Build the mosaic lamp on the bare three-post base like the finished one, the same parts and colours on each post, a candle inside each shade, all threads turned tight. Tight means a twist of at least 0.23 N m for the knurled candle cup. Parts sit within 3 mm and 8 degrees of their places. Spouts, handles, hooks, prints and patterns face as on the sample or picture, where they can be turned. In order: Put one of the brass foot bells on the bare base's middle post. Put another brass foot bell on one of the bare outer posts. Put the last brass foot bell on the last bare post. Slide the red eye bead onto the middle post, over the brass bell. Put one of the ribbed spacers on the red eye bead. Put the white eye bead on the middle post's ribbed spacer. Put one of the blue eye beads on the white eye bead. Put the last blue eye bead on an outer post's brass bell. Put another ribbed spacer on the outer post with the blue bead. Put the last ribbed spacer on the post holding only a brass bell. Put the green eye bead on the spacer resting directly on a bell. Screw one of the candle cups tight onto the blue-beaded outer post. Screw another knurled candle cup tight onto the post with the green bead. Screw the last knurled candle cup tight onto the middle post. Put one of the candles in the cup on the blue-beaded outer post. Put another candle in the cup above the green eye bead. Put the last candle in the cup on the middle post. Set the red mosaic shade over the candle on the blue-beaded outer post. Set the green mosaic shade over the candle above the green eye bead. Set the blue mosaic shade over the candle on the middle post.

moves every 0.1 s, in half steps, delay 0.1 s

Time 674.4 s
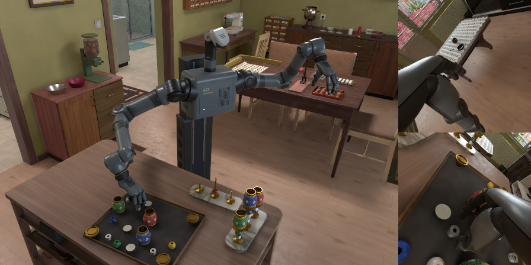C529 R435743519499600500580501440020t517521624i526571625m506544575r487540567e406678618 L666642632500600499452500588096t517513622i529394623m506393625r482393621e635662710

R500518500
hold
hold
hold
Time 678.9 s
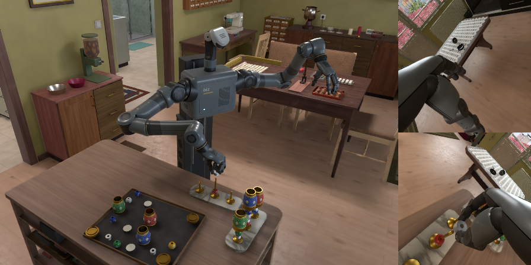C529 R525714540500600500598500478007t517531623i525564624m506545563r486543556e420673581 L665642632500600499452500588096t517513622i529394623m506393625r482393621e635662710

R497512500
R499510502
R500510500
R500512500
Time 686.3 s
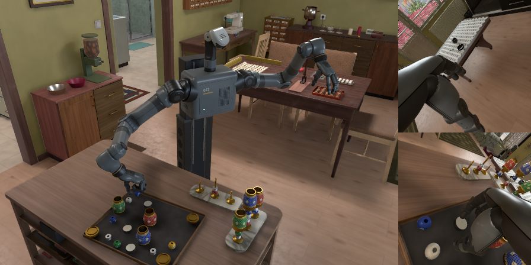C529 R431734529501600500599499512023t516519623i526574625m506544575r487540566e413689609 L665642632500600499452500588096t517513622i529394623m506393625r482393621e635662710

R468518508
R485512503
hold
hold
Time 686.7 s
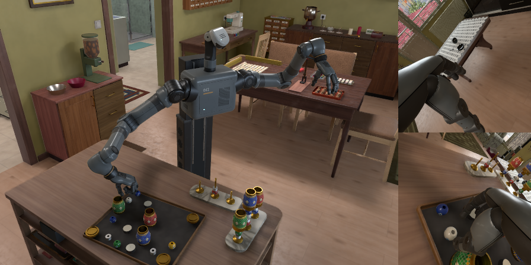C529 R423738530500600500599500514023t516519623i526574625m506544575r487540566e413688609 L665642632500600499452500588096t517513622i529394623m506393625r482393621e635662710

hold
R500508500
R499518502
R499532502
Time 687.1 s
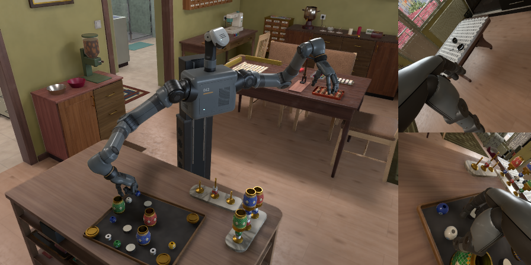C529 R423739530500600500599500514023t516519623i526574625m506544575r487540566e413688609 L665642632500600499452500588096t517513622i529394623m506393625r482393621e635662710

R500540500
R500534500
R500522500
R500512500
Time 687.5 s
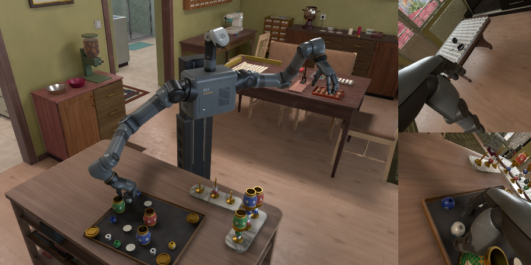C529 R423747530500600500599500514023t516519623i526574625m506544575r487540566e415690609 L665642632500600499452500588096t517513622i529394623m506393625r482393621e635662710

hold
hold
R500500500499498502500t501503500i500498500
Rt501505500i500496500
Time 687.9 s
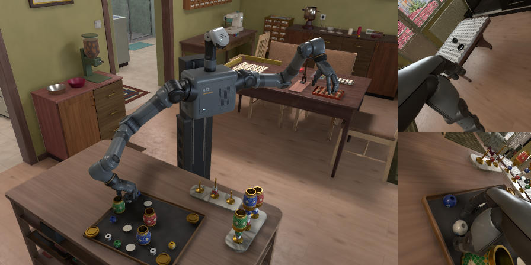C529 R423748530500600500599500514023t516519623i526574625m506544575r487540566e415690609 L665642632500600499452500588096t517513622i529394623m506393625r482393621e635662710

Rt500505500
R500500500t500504500i500496500
Rt500503500i500496500
Rt500503500i500496500
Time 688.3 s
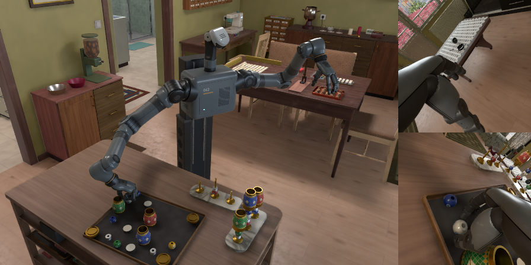C529 R423748530499600500599501515015t517525623i526569625m506544575r487540566e415690609 L665642632500600499452500588096t517513622i529394623m506393625r482393621e635662710

Rt500503500i500496500
Rt500503500i500496500
Rt500499500i500501500
R500498500t501504499i500496499m500500499
R502484501t501510498i499490497m500500497r500500497
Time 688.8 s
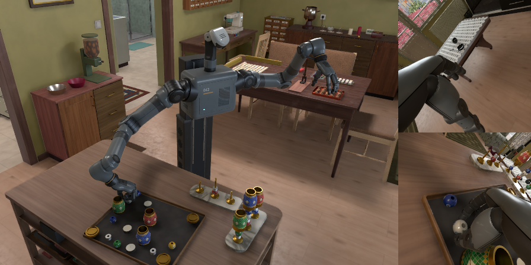C529 R423748530499600500599501515012t517526623i525566625m506544575r487540566e415690609 L665642632500600499452500588096t517513622i529394623m506393625r482393621e635662710

R506468499500502500500t501514497i499486496
R528452494500504500500m500500497r500500497
R553444489500506500500t502513497i499486496m500500497r500500497
R573444487500510500500m500500497r500500497
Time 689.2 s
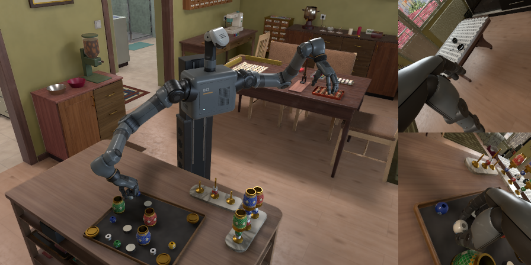C529 R429738529499600499599501512009t516528623i525564625m506544571r487540563e414689610 L665642632500600499452500588096t517513622i529394623m506393625r482393621e635662710

R585448487501514498500m500500497r500500497
R594450489501516498500t503514496m500500497r500500497
R594454492498516499500
R595458494498516499500m500500497r500501498
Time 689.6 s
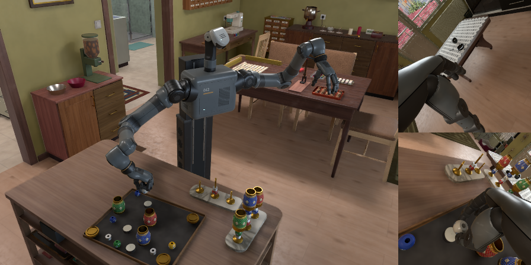C529 R446729527499600500600501502009t516528623i525564625m506544568r487540559e414691610 L665642632500600499452500588096t517513622i529394623m506393625r482393621e635662710

R595458497501516498500
R597460501501514498500
R598462503498514499500m500501498r500501499
R597464507498516499500
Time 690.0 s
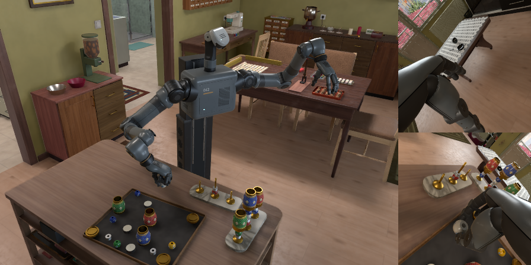C529 R467720527499600500600501490009t516529623i525564625m506544565r487541558e416692608 L665642632500600499452500588096t517513622i529394623m506393625r482393621e635662710

R596466511501516498500
R598468515501516498500
R600470517498516499500
R599472521498514499500
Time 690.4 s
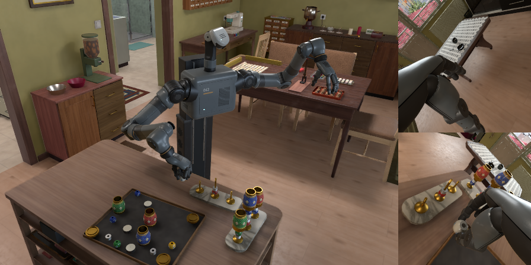C529 R492712530499600500597501477009t516529623i525564625m506545564r487542557e420693601 L665642632500600499452500588096t517513622i529394623m506393625r482393621e635662710

R598474525500514500500
R598480528501516498500
R596486531500516497500
R587496532498514499500
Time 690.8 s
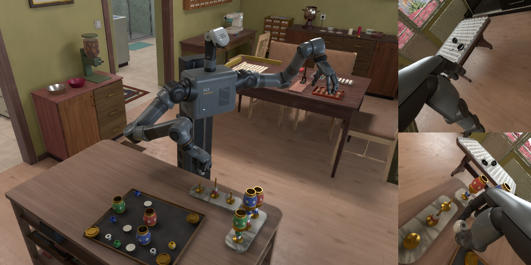C529 R511708535499600500594501467009t516529623i525564625m506545564r487542557e424693594 L665642632500600499452500588096t517513622i529394623m506393625r482393621e635662710

R573508528498512499500t504513496r500501499
R546518519
R522522510501502498500
R507516503
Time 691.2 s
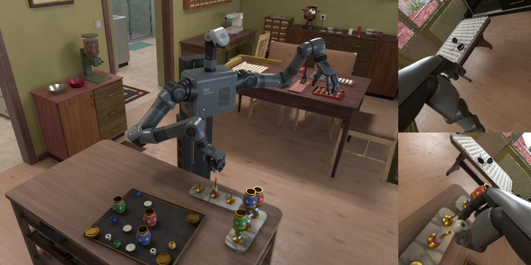C529 R524710540499600499592500461009t517528623i525564625m506545564r486543556e429695589 L666642632500600499452500588096t517513622i529394623m506393625r482393621e635662710

hold
hold
hold
hold
R498504499500496500500
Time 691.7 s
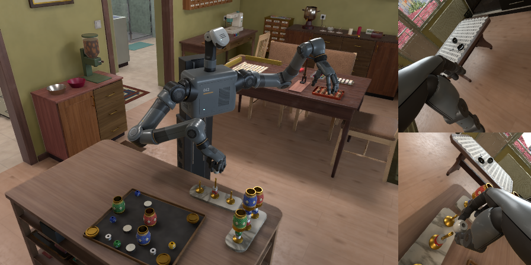C529 R525711540500600500592500460010t517528623i525564625m506545564r486543556e430696589 L666642632500600499452500588096t517513622i529394623m506393625r482393621e635662710

R498508499500494500500
R497510497500492500500
R497512497500492500500
R497512497500492500500
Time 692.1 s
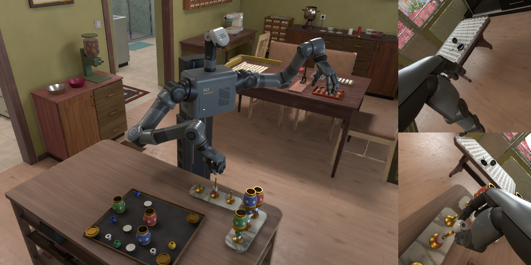C529 R524713540500600500594500465010t517528623i525564625m506545564r486543556e429696590 L665642632500600499452500588096t517513622i529394623m506393625r482393621e635662710

R498510499
R500510500
R500512500
R500512500
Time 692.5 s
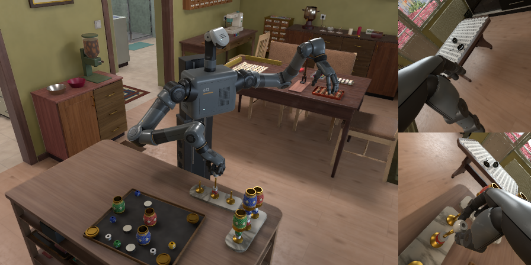C529 R524716539500600500595500467010t517528623i525564625m506545564r486543556e429696590 L665642632500600499452500588096t517513622i529394623m506393625r482393621e635662710

R500512500
R500510500
R500510500
R500510500
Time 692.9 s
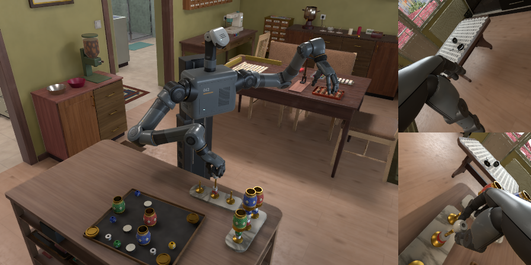C529 R524718539500600500595500467009t517528623i525564625m506545564r486543556e429697591 L665642632500600499452500588096t517513622i529394623m506393625r482393621e635662710

R499512502
R500496500
hold
hold
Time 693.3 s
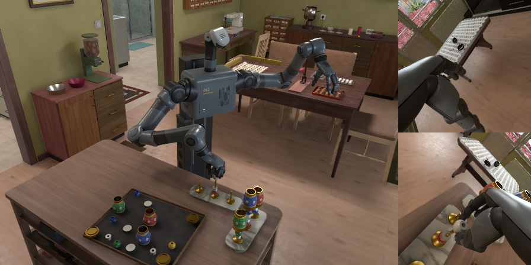C529 R524719539500600500595500467009t517529623i525564625m506545564r486543556e429697591 L666642632500600499452500588096t517513622i529394623m506393625r482393621e635662710

hold
hold
hold
R497500500
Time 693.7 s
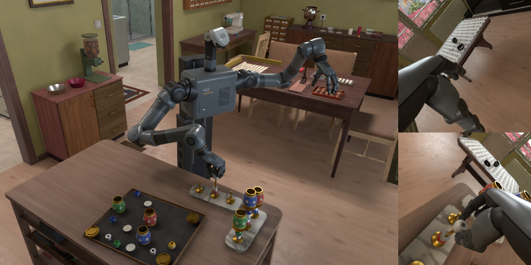C529 R524719539500600500595500467009t517529623i525564625m506545564r486543556e429697591 L666642632500600499452500588096t517513622i529394623m506393625r482393621e635662710

hold
R497500500
hold
R498502499
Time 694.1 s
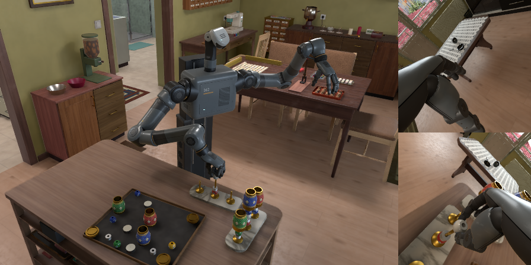C529 R524719539500600500595500467009t517529623i525564625m506545564r486543556e429697591 L666642632500600499452500588096t517513622i529394623m506393625r482393621e635662710

hold
R500502500
hold
R502500501
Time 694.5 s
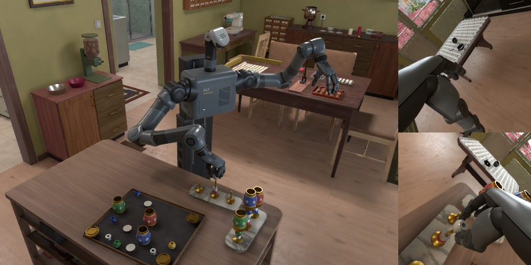C529 R524719539500600500595500467009t517529623i525564625m506545564r486543556e429697591 L666642632500600499452500588096t517513622i529394623m506393625r482393621e635662710

R500500503
hold
R497502503
R496502502
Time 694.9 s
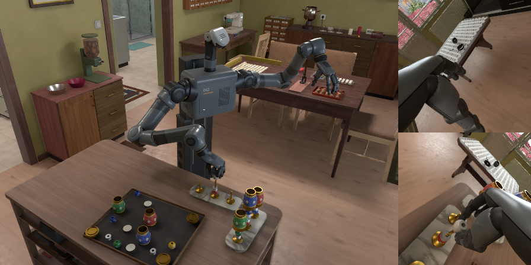C529 R524719540500600500595500467009t517529623i525564625m506545564r486543556e429697591 L666642632500600499452500588096t517513622i529394623m506393625r482393621e635662710

R496502499t503512497i499485495
hold
R498502499
hold
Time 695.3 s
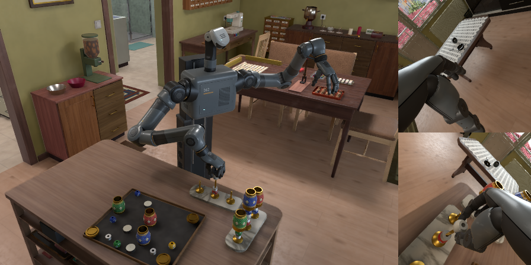C529 R524719539500600500595500468009t517529623i525564625m506545564r486543556e429697592 L666642632500600499452500588096t517513622i529394623m506393625r482393621e635662710

hold
hold
R499506502
R497516500
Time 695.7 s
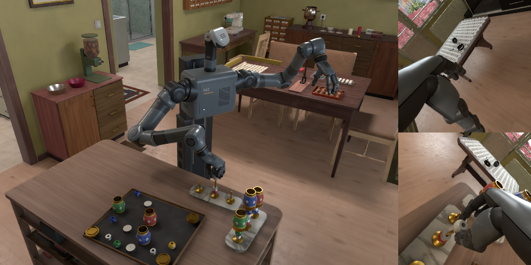C529 R524720539500600500595500467010t517529623i525564625m506545564r486543556e429697592 L666642632500600499452500588096t517513622i529394623m506393625r482393621e635662710

R498528499
R499536502
R499544502
R498548499
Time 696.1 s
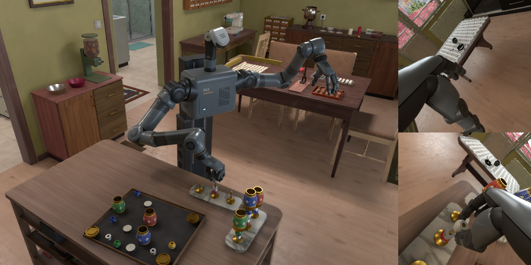C529 R524727539500600500595500467009t517528623i525564625m506545564r486543556e429699594 L666642632500600499452500588096t517513622i529394623m506393625r482393621e635662710

R497532500
R499518502
R499510502
hold
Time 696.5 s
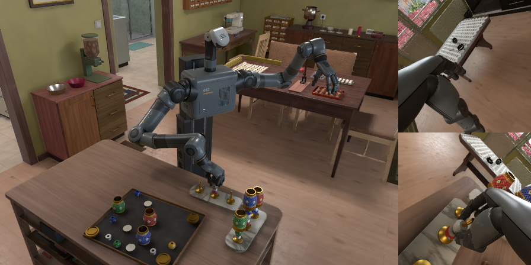C529 R524732539500600500595500467010t517528623i525564625m506545564r486543556e429699595 L666642632500600499452500588096t517513622i529394623m506393625r482393621e635662710

hold
hold
Rt501509498i499489496
R499502502t501503499i500496499
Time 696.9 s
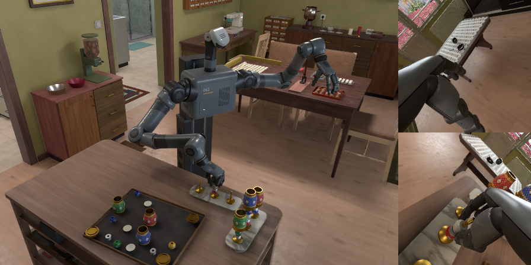C529 R524732539500600500595500467010t517528623i525564625m506545564r486543556e429700595 L666642632500600499452500588096t517513622i529394623m506393625r482393621e635662710

Rt500499500i500501500
Rt500499500i500501500
Rt500498500i500501500
Rt500497500i500502500
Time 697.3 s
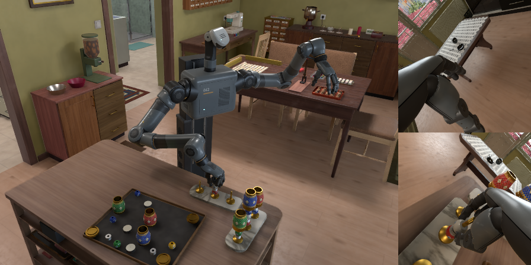C529 R524732539500600500595500467012t517527623i525566625m506545564r486543556e429700596 L665642632500600499452500588096t517513622i529394623m506393625r482393621e635662710

Rt501494500i501506500m500500502r500499502
Rm500499505r500499505
Rt500497501m500500506r500499505
R500494500t499497501i500503500m500500506r500499505
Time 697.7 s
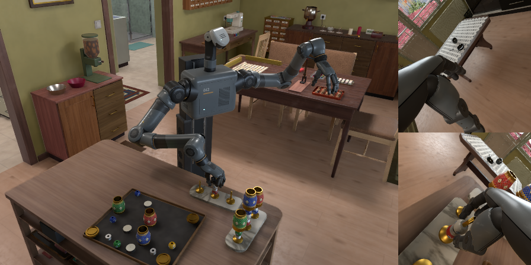C529 R524732539500600500595500467020t517522623i526572625m506544567r487542560e429700596 L665642632500600499452500588096t517513622i529394623m506393625r482393621e635662710

R500480500m500500506r500499505
R500462500t500498500r500499504
R500440500m500500503r500499503
R485432496
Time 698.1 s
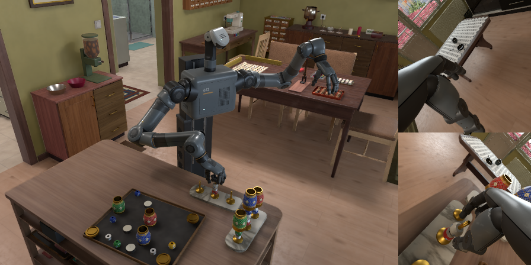C529 R524726539500600500595500467023t517519624i526574625m506544574r487541565e429699594 L665642632500600499452500588096t517513622i529394623m506393625r482393621e635662710

R458438489500502500500
R431460483500506500500
R410486481500510500500e462490547
R401504482500512500500e464496563
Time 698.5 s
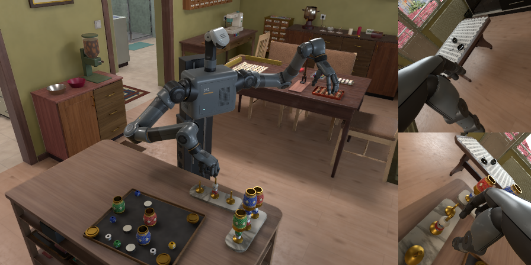C529 R513715537500600499593500465024t517519624i526574625m506544575r487540566e424694595 L666642632499600499452500588096t517513622i529394623m506393625r482393621e635662710

R399514485500514500500e467496566
R399518488500514500500e471494567
R400522493502512501500e477496566
R400522496500512503500
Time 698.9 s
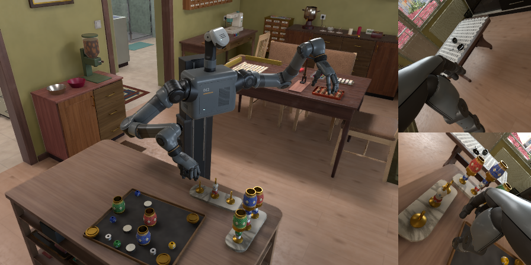C529 R491718534501600499590499455024t517519624i526574625m506544575r487540566e416693609 L665642632500600499452500588096t517513622i529394623m506393625r482393621e635662710

R398524499499514502500
R399526503500514500500
R401526507502512501500
R402528510502512501500
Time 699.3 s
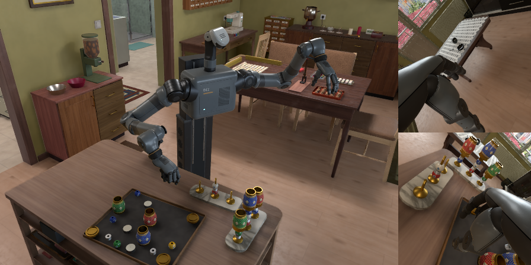C529 R469723534501600499585499447024t517519624i526574625m506544575r487540566e413692624 L665642632500600499452500588096t517513622i529394623m506393625r482393621e635662710

R403530514500514500500
R402532519500514500500
R404532523502512501500
R411532523500512503500
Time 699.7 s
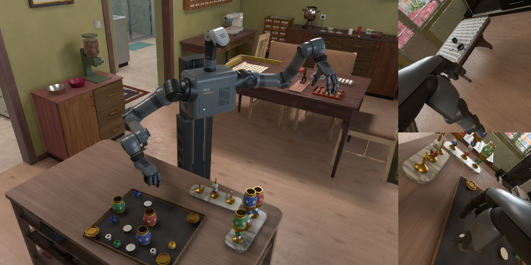C529 R447730538501600500579499439024t517519624i526574625m506544575r487540566e413692636 L665642632500600499452500588096t517513622i529394623m506393625r482393621e635662710

R423532522499510502500
R438530519500508500500
R459524513
R479516506
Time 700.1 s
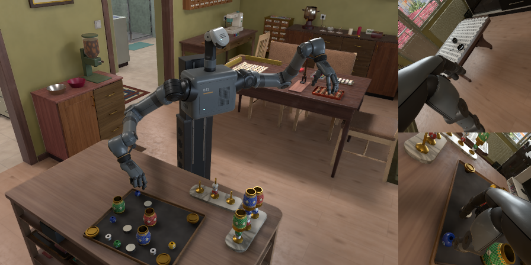C529 R431737542500600499575499433024t517519624i526574625m506544575r487540566e415691645 L665642632500600499452500588096t517513622i529394623m506393625r482393621e635662710

R493508502
hold
R500500500
hold
R500504500
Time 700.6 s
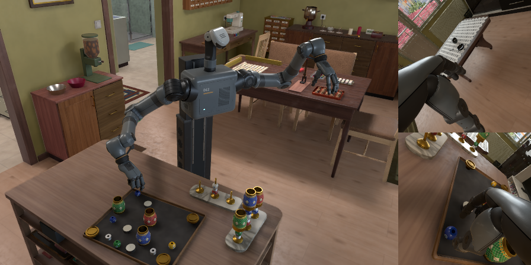C529 R430738543500600500575500433024t517519624i526574625m506544575r487540566e415691645 L665642632500600499452500588096t517513622i529394623m506393625r482393621e635662710

R500512500
R500522500502502501500
R502536501
R502540501
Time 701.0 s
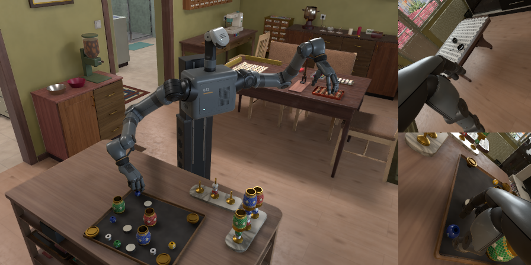C529 R430743543500600500574500433024t517519624i526574625m506544575r487540566e416692645 L665642632500600499452500588096t517513622i529394623m506393625r482393621e635662710

R500530500
R498518499
R500508500
hold
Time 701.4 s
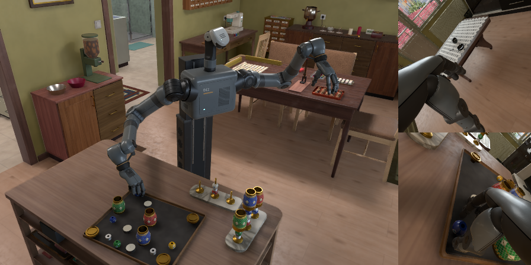C529 R430748543500600500574500433024t517519624i526574625m506544575r487540566e416693645 L665642632500600499452500588096t517513622i529394623m506393625r482393621e635662710

hold
Rt500506500i500495500
R500502503498498499500
Ri500495500
Rt500505500i500494500
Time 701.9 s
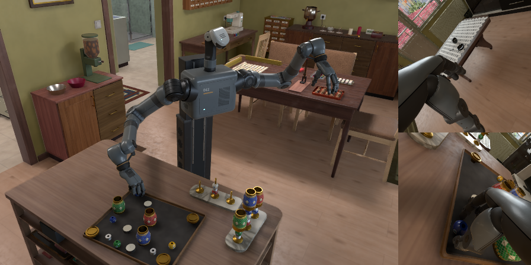C529 R430748543500600500575500433018t517523624i526571625m506544575r487540566e417693645 L665642632500600499452500588096t517513622i529394623m506393625r482393621e635662710

Rt500504500i500495500
Rt500504500i500494500
Rt500502499i500497499
Rt501507498i499492497m500500498r500500499
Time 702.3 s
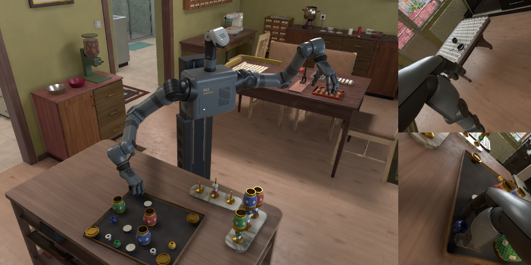C529 R430748543500600499575500433012t517526624i525566626m506544575r487540566e417693645 L665642632500600499452500588096t517513622i529394623m506393625r482393621e635662710

Rt502513496i499488495m500500497r500500497
R501498498t502515496i499487496
R503484497m500500497r500500497
R508470496m500500497r500500497
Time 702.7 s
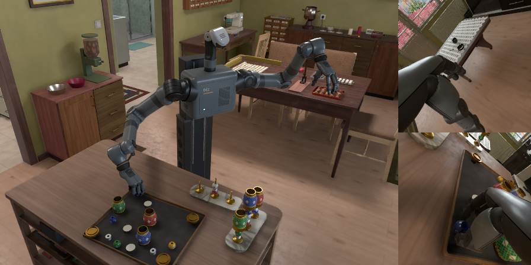C529 R430748543500600500575500434010t516528623i525564624m506544572r487540563e416693645 L665642632500600499452500588096t517513622i529394623m506393625r482393621e635662710

R533462491500494500500i499487496m500500497
R560458480499488502500t503511498i499489497m500500497r500500497
R580456475499482502500t503506499i499493498m500500497
R589458477500478500500t503505499i499495498m500500497r500501497
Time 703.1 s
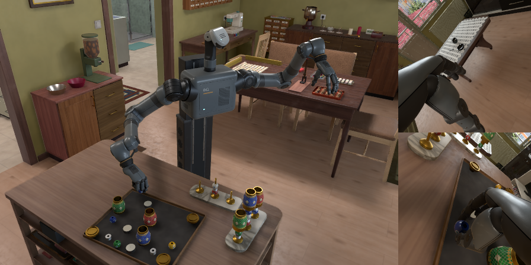C529 R437740541500600499577500437010t515528623i525564625m506544568r487540561e415692643 L665642632500600499452500588096t517513622i529394623m506393625r482393621e635662710

R593460478501476498500m500500497
R595462482501474498500r500501499
R597462486500474500500i499494499r500501500
R597462489500476500500r500501500
